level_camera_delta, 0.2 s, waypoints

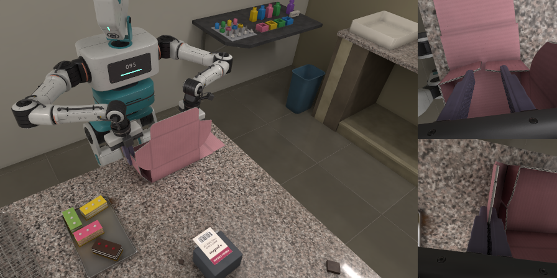R -249 949 904, 9 99 7, 79 -11 60, 2. L -19 964 1077, 1 100 0, 59 -1 -80, 45. Base. Camera 1044, 4 67 74, 100 -6 0

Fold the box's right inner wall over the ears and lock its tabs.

R500497500500500500498 L499504502501500501499 B500500500
